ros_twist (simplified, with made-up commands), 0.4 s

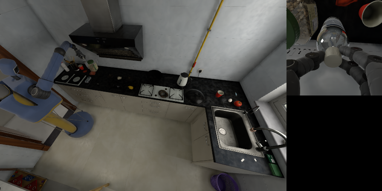R 964 264 1063, 24 8 -97, -32 95 0, 24, tips 0 -29 176, 15 19 178, -15 17 178. Base. Camera 110 -1654 2133, 49 33 -81, 51 -86 -4

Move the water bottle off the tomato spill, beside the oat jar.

twist: {linear: {x: 0.000, y: -0.001, z: -0.003}, angular: {x: 0.00, y: 0.00, z: 0.00}}
gripper: {position: 0.031}
thumb: {thumb_x: 0.000, thumb_y: -0.051, thumb_z: 0.015}
index: {index_x: 0.000, index_y: 0.042, index_z: 0.013}
middle: {middle_x: 0.000, middle_y: 0.042, middle_z: 0.013}
cmd_vel: {linear: {x: 0.000, y: 0.000}, angular: {z: 0.000}}
